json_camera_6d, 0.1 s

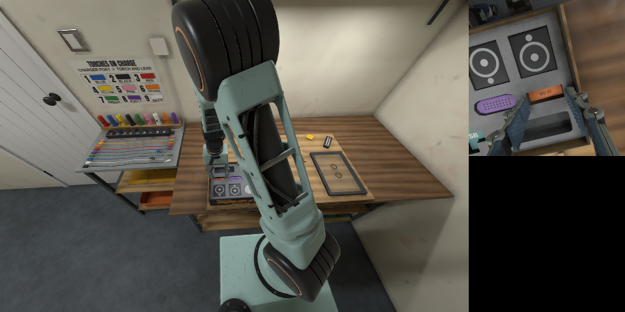R -72 88 738, 0 63 77, -100 6 -4, 56. Base. Camera 723, 0 -63 -78
{"arm": {"position": [-0.072, 0.088, 0.738], "rotation": [0.071, 0.772, -0.632, -0.997, 0.057, -0.041], "gripper": 0.056}, "base": [0.000, 0.000, 0.000]}

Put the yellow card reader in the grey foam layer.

{"arm": {"position": [-0.071, 0.076, 0.724], "rotation": [0.070, 0.772, -0.632, -0.998, 0.057, -0.041], "gripper": 0.056}, "base": [0.000, 0.000, 0.000]}
